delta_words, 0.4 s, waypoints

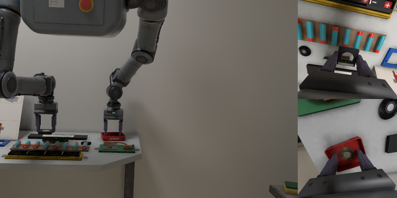R -159 429 1734, 0 100 0, -100 0 -8, 61. L -446 385 1570, 0 100 0, -100 0 -7, 57. Base. Camera 460, 1 14 99, 100 -5 0

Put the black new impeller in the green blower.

R left 37 up 25 near 39 tipaway 0 L right 1 close 10 B500500500
